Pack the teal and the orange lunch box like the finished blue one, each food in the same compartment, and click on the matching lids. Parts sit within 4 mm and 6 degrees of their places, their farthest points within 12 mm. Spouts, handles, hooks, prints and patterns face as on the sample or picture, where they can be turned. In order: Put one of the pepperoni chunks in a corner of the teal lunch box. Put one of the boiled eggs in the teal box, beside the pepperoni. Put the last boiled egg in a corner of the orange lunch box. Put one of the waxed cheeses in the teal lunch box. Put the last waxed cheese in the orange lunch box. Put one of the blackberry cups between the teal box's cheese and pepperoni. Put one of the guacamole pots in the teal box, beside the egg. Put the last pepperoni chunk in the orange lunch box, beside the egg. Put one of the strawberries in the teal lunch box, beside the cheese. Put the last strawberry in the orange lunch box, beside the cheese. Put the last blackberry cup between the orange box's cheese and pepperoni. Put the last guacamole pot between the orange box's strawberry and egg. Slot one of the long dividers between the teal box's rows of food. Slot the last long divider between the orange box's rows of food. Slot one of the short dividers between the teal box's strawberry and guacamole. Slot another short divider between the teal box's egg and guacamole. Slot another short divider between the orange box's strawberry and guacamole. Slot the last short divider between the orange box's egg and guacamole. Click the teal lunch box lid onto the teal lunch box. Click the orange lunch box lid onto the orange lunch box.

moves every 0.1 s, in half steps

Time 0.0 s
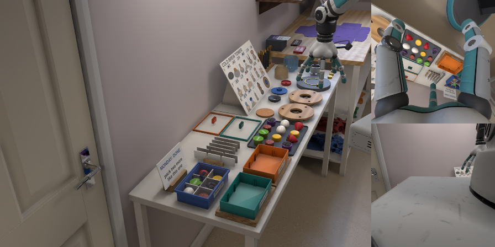C527 R631660645500600500421500438158t500410647i585472647m553573647r447573647l415472647e665540568

R503498499
Rt500508503i496502502m498497502r503497502l504502502
Rt500537510i482508507m488484507r512485507l518508507
Rt500569507i461516510m475467510r526467510l538517510
Rt500590489i451520507m468457507r533458507l549522507
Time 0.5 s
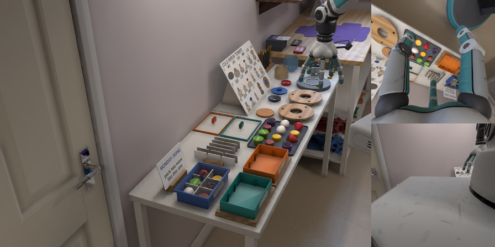C527 R631660645500600500421500438117t500446657i570479653m543559653r458559653l430479653e665540568

Rt500577476i454518502m471461502r530462502l545519502
Rt500544479i472511499m482476499r519476499l528512499
hold
Rt500509493l505502499
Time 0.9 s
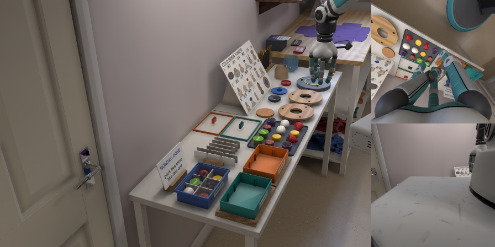C527 R631660645500600500421500438034t500520635i527496656m515523656r486524656l472498656e665540568

Rt500504497i500498500m501500500l500497500
Rt500491506i504494501m504504500l496492501
Rt500491507l496492501
Rt500496502i505496500m504505500l495495500
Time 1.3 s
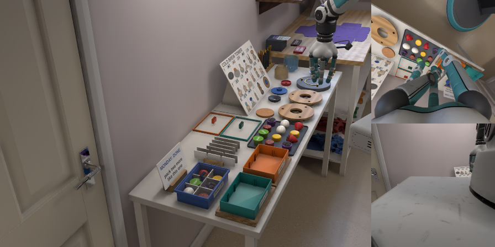C527 R631660645500600500421500438032t500517637i529492656m517524655r488522656l471492656e665540568

Rt500496502i505497500m507509501l495497500
Rt500490506i508497501m508511502l494498500
Rt500481511i511496501m509512501l494498500
Rt500481510i511496501m508511500l494498500
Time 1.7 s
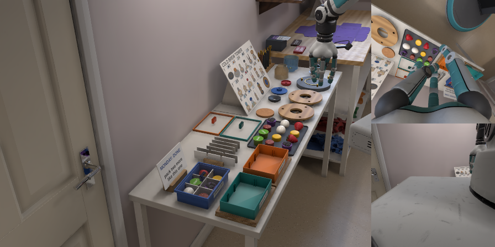C527 R631660645500600500421500438034t500507643i536488657m525535657r488522655l465489656e665540568

Rt500482508i509497500m506509500l494498499
Rt500482506i509497500m507510499l494498499
Rt500482505i509497500m507510499l494498499
Rt500481504i510497499m506509499l494498499
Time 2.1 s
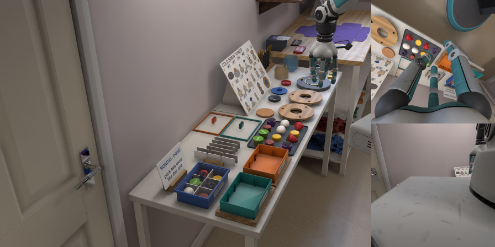C527 R631660645500600500421500438050t500484652i548485657m533546656r488522655l459487655e665540568

Rt500479504i509497499m507509498l495498499
Rt500477503i508497499m506508498l495498499
Rt500477501i510497498m506508498l495498499
Rt500477500i510497498m506509497l495498498
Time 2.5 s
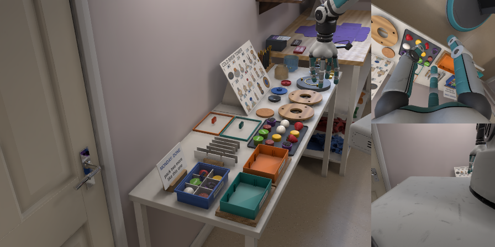C527 R631660645500600500421500438076t500456657i558481656m541556654r488522655l453485654e665540568

R504498498t500477498i510497498m506508497l495498498
Rt500477497i512496497m506508497l495498498
R504498498t500477495i511496497m507509496l495498498
Rt500478494i511496497m506508496l495499498
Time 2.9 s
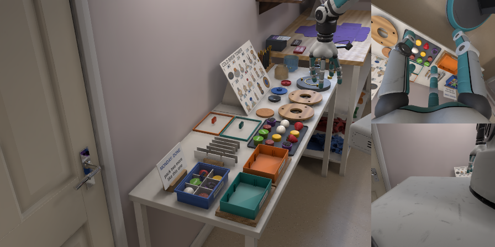C527 R632660645500600500421500438104t500427654i571477653m548566651r488522655l447483652e665540568

Rt500478492i511497496m506507496l495499498
Rt500479491i510497496m506508496l495499498 B501499501
Rt500479489i508497496m506508495l497499498 B504495505
Rt500483489i509497496m505507495 B509487511
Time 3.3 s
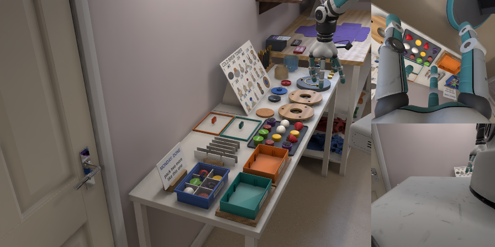C527 R631660645500600500422500438130t500399643i583473649m555576646r488522655l442481649e665540568

Rt500488491i510497495m504506496l501500498 B516478519
R504500505t500488490i510497495m505508494l502501498 B523470526
Rt500487488i509497495m506508494l503501498 B529464533
R500500503i508497495m505507494 B533458538
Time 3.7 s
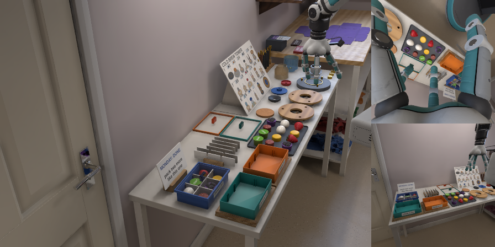C527 R626660656500600500427500432148t500382630i594470643m561584640r488522655l444482647e665540582

Ri507498495m505507494l501500500 B536454542
Rt500501500i507498495m505506494 B539451545
Rt500503502i507498494m505506493 B540450547
Rt500503502i508497494m504505494 B541449547
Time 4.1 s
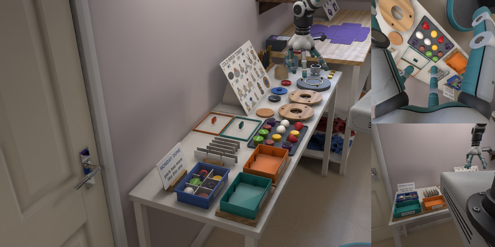C527 R615660674500600500437500422156t500379626i602467637m567591633r488522655l445482647e664540605

Rt500502501i508497493 B540450546
Ri507497494m501502498 B538453543
B534457540
B530462535
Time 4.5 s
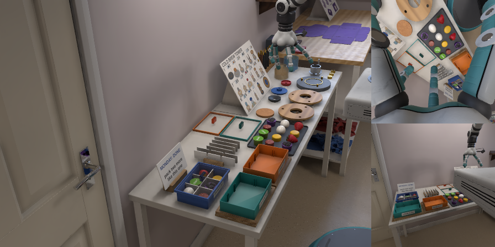C527 R601660690500600500448500415157t500381627i610464630m568594630r488522655l445482647e659540628

B525468529
Ri501500499 B519475523
B512483516
B506492508
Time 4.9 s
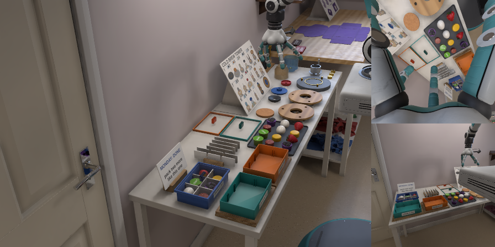C527 R593660697500600500454500411157t500382627i611463629m568594630r488522655l445482647e655540640

hold
hold
hold
hold
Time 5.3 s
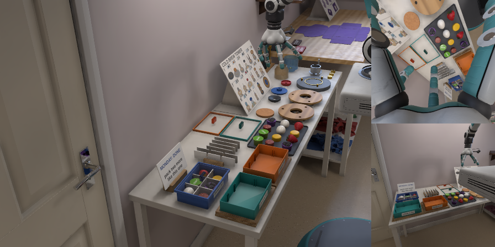C527 R592660696500600500455500411157t500382627i612463629m568594630r488522655l445482647e655540640

hold
R503502501
R503508498e500510500
R503520498e502522499
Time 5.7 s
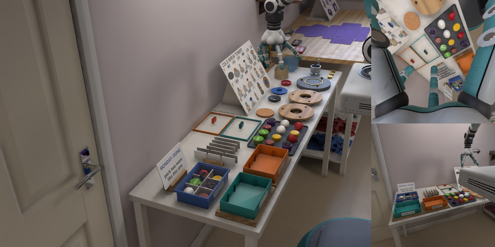C527 R592661697500600500455500411157t500382627i612463629m568594630r488522655l445482647e655541640

R503530501e502534499
R503538501e500540500
R503546501e497542502
R502548499e497542502
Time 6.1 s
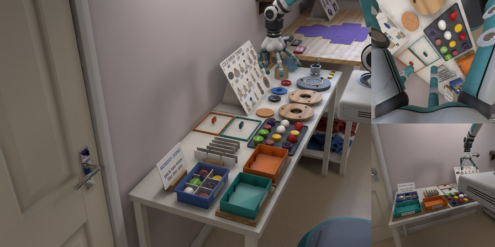C527 R592670697500600500455500411157t500382627i612463629m568594630r488522655l445482647e654550641

R502544499e498542501
R503540501e500542500
R503538501e500540500
R503536501e502538499
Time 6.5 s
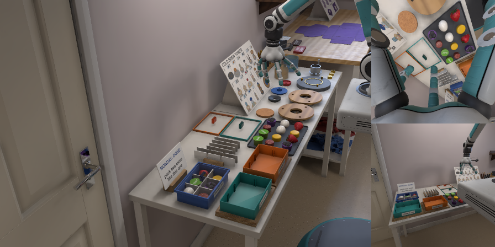C527 R592680697500600500455500411157t500382627i612463629m568594630r488522655l445482647e654559641

R502536499e502538499
R502536499e502540499
R503538501e502540499
R503540501e500540500
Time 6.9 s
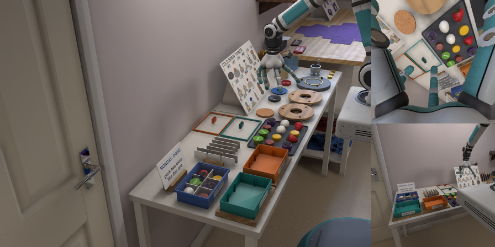C527 R592689697500600500455500411157t500382627i612463629m568594630r488522655l445482647e654568641

R504536500e502540499
R503538498e502540499
R502540499e500540500
R502538499e500540500
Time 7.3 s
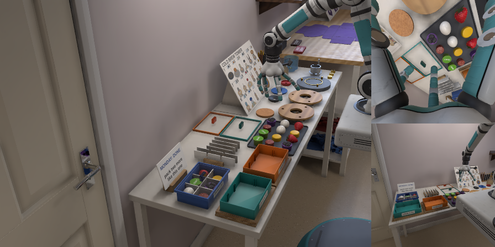C527 R592698697500600500455500411157t500382627i612463629m568594630r488522655l445482647e654577641

R503536501e502540499
R503538501e500540500
R503538501e500540500
R502536499e502540499
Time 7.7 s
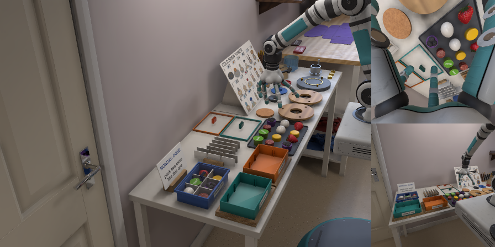C527 R592707697500600500455500411157t500382627i612463629m568594630r488522655l445482647e654586641

R502530499e505540497
R503520501e505530497
R503508501e502516499
hold
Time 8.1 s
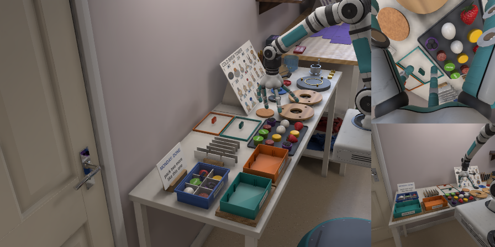C527 R592711697500600500455500411157t500382627i612463629m568594630r488522655l445482647e655592640

hold
hold
R502502496
R500510486497504495500
R500520469491512489500
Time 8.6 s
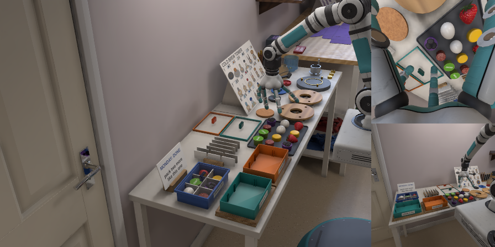C527 R592712696502600499453500412157t500382627i612463629m568594630r488522655l445482647e654592641

R497536447484522479500
R496546434482528471500
R496540446486520478500
R501526464492510488500
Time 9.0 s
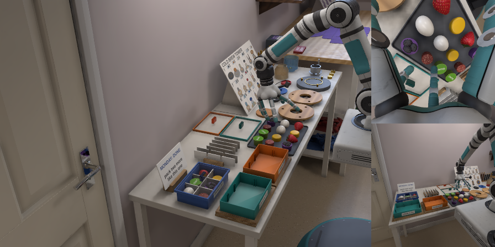C527 R591721683518597486439500421157t500382627i612463629m568594630r488522655l445482647e645597644

R503510479
R502504492
R502500499
hold
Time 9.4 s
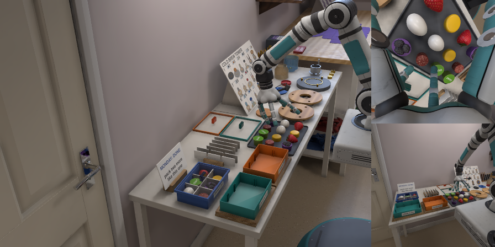C527 R592723680519597485438500422157t500381627i612463629m568594630r488522655l445482647e644597644

hold
R503512501
R504526500
R503536501
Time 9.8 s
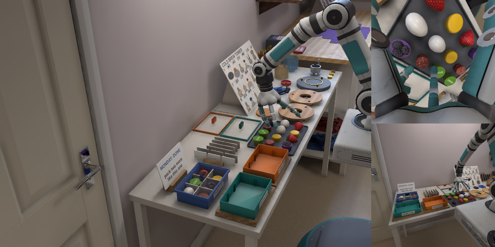C527 R592727680519597485438500422157t500381627i612463629m568594630r488522655l445482647e643598645

R503538501
R503532501
R503522501
R503510501
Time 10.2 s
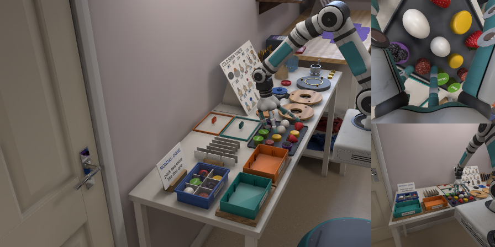C527 R592733681519597485438500422157t500382627i612463629m568594630r488522655l445482647e639601648

hold
R502500499
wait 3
Rl510503500
hold
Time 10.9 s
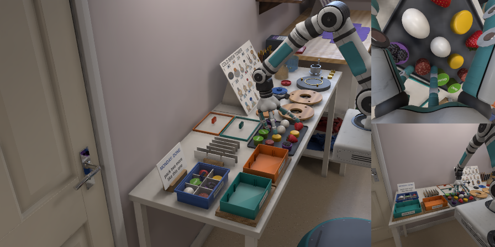C527 R592733680519597485438500422157t500381627i612463629m568594630r488522655l447483647e639601648

hold
hold
Rl504502499
Rl505503499
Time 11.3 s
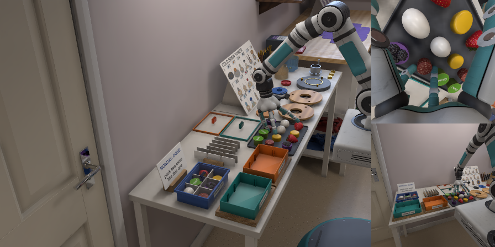C527 R592733680519597485438500422157t500381627i612463629m568594630r488522656l454485647e639601648

Rl505503499
Rl505504499
hold
Rl502503500
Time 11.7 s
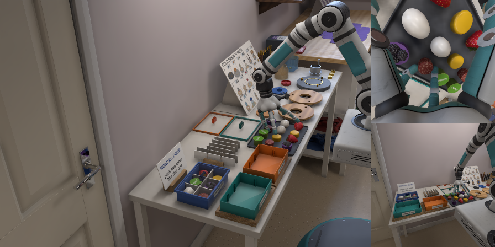C527 R592733680519597485438500422157t500381627i612463629m568594630r489523656l457486646e639601648

hold
hold
R503482501
R502460499
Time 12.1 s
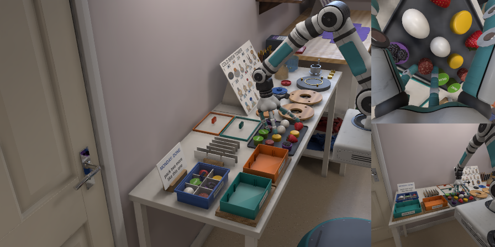C527 R592732680519597485438500422157t500381627i612463629m568594630r489524656l457487647e640600647

R499430491500506500500
R494414475500512500500
R482438438498516501500
R470474401497522499500
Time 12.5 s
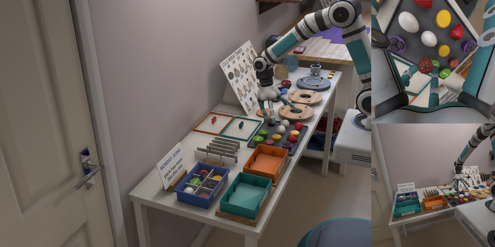C527 R590717673517597483432499427157t500381627i612463629m568594630r489523656l457487647e647595640

R463494386499524498500
R464498383500526500500
R464498383498528501500
R465498382498528501500
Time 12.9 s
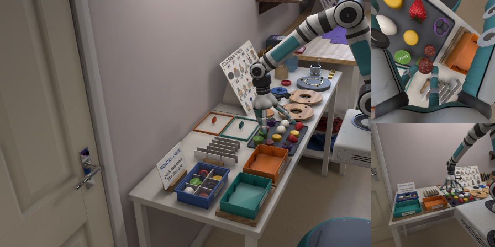C527 R581717648514597480419500442157t500381627i612463629m568594630r489523656l457487647e647593631

R464500383498530501500
R464500383498530501500
R464498383498530501500
R464498383498530501500
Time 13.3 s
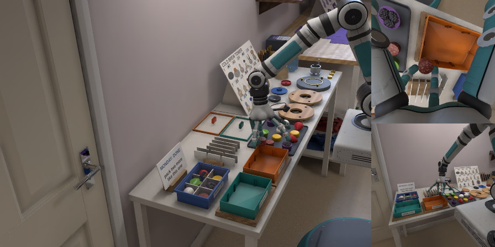C527 R573717621510597478408501461157t500381627i612463629m568594630r489523656l457487647e646593624

R464500383498532501500
R464500383498532501500
R464498383497530502500
R464498383497530502500
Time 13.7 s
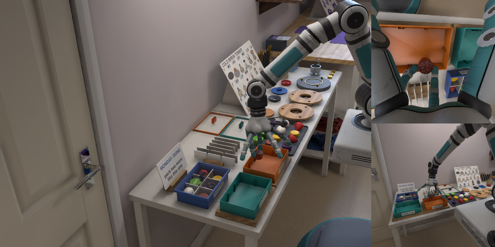C527 R564717595504597476401500484157t500381627i612463629m568594630r489523656l457487647e643594617

R464498383498530501500
R462498384498530501500
R464498383498528501500
R464498383499528503500
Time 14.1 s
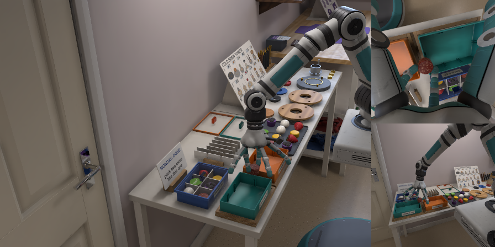C527 R556716569499597476400501506157t500381627i612463629m568594630r489523656l457487647e637598608

R464498383499526503500
R462498384498524501500
R464498388498522501500
R468500397498520501500
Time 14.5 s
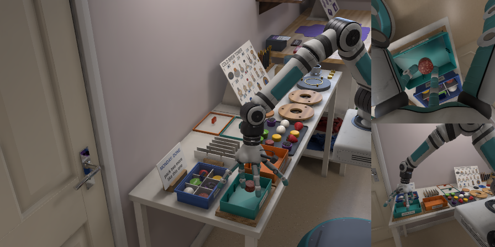C527 R547716544494597477403500525157t500381627i612463629m568594630r489523656l457487647e630604597

R478504429
R487508461
R495506484
R501502497
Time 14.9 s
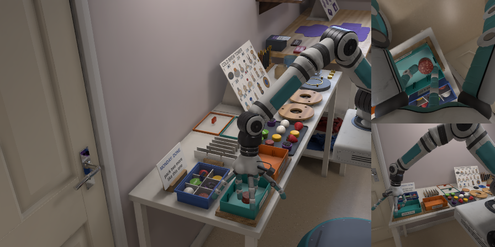C527 R543718533493597477405500530157t500381627i612463629m568594630r489523656l457487647e627609591

R503500501498500501500
R501500502
hold
hold
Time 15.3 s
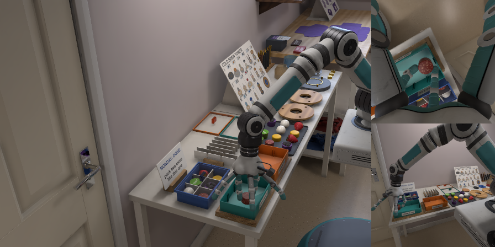C527 R543718533493597476404500530157t500381627i612463629m568594630r489523656l457487647e626609592

hold
R509514499
R512532497501502502500
R510546496
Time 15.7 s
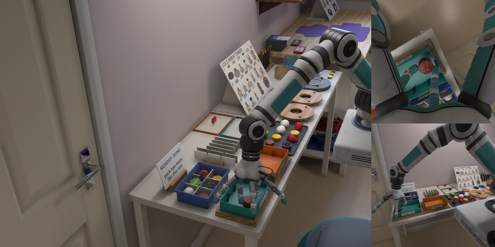C527 R545723532492597477405500530157t500381627i612463629m568594630r489523656l457487647e626610591

R504550500
R501538502
R501522502
hold
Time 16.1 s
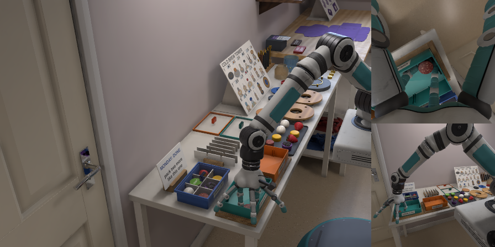C527 R545731532492597477405500530157t500381627i612463629m568594630r489524656l457487647e623613589

R503500501
hold
hold
Rl493498500
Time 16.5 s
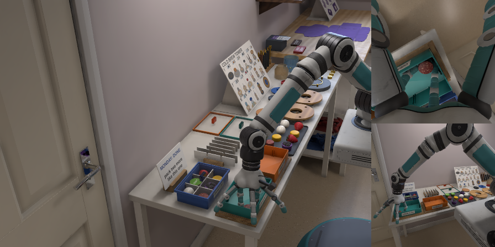C527 R545731532492597477405499530157t500381627i612463629m568594630r489523656l457487647e623613589

Rl490497500
Rl490497500
Rl494498500
Rl500499500
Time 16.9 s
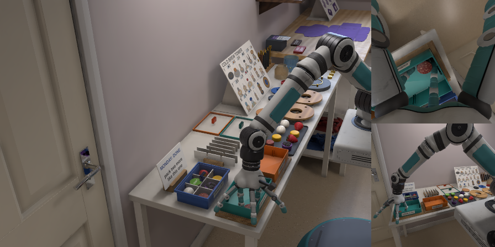C527 R545731532492597477405499530157t500381627i612463629m568594630r488522656l448484647e623613589

Rl502500500
hold
hold
Rl501500500
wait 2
R500486500
R498474501500498500500
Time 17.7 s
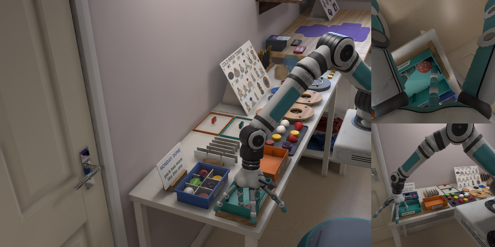C527 R544729532492597477405499530157t500381627i612463629m568594630r488522656l449484647e623613589

R501454502500496500500
R504442502501490497500
R504454502498470497500
R504476502497448495500
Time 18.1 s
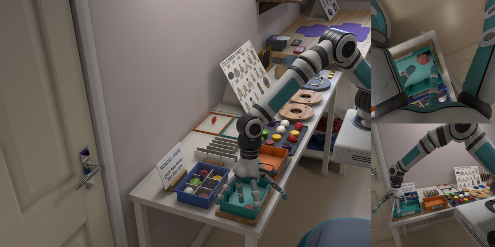C527 R545720532498597475401501514157t500381627i612463629m568594630r488522656l449484647e625610591

R505486504494440494500
R507488503491440494500
R509490504490440495500
R512494504486440497500
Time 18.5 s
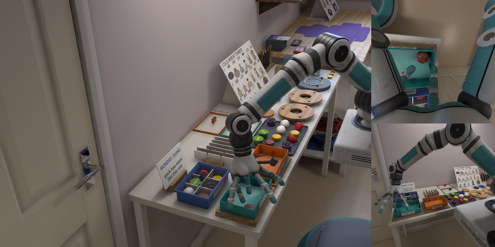C527 R547718533515595471406505467157t500381627i612463629m568594630r488522656l449484647e621614592

R513496506483442496500
R513498506482444497500
R513498506480446498500
R515498505482452497500
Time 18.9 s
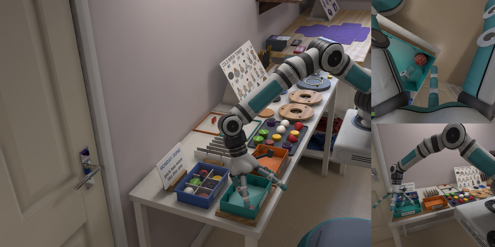C527 R549718534529590468428499431157t500381627i612463629m568594630r488522656l449484647e616618592

R515498505487470499500
R515498505493486500500
R515498505
hold
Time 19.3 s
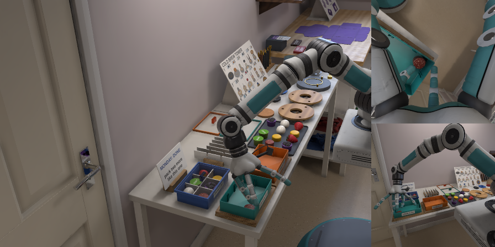C527 R552718534533588467435495424157t500381627i612463629m568594630r488522656l449484647e615618593

R504498502
hold
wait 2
R506498506501506502500
R509500511503516501500
